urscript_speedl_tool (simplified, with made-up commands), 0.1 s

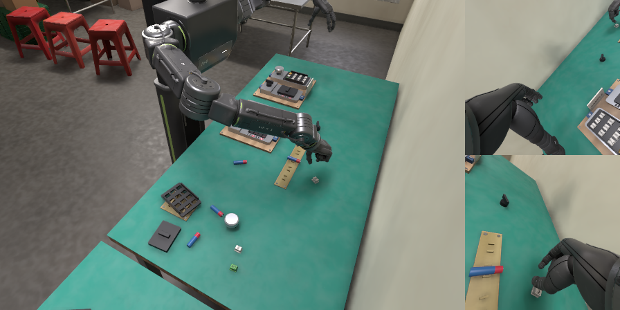R 278 698 654, -1 100 0, 94 1 34, 7, tips 12 25 104, 13 54 105, 5 36 62, -8 34 55, -18 33 50. L 383 498 1267, 0 100 0, -79 0 62, 81, tips 13 10 103, 18 -89 104, 3 -90 105, -11 -90 102, -24 -88 86. Base. Camera 763, 0 72 70, 100 0 0

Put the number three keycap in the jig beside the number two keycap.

right: speedl(in_tool([-0.032, -0.009, 0.078, 0.00, 0.05, -0.12]), a=5)
right: rq_move(231)
right: set_thumb([0.000, 0.000, 0.000])
right: set_index([0.000, 0.000, 0.000])
right: set_middle([0.000, 0.000, 0.000])
right: set_ring([0.000, 0.000, 0.000])
right: set_little([0.000, 0.000, 0.000])
left: speedl(in_tool([0.000, 0.000, 0.000, 0.00, 0.00, 0.00]), a=5)
left: rq_move(0)
left: set_thumb([0.000, 0.000, 0.000])
left: set_index([0.000, 0.000, 0.000])
left: set_middle([0.000, 0.000, 0.000])
left: set_ring([0.000, 0.000, 0.000])
left: set_little([0.000, 0.000, 0.000])
set_base([0.000, 0.000, 0.00])
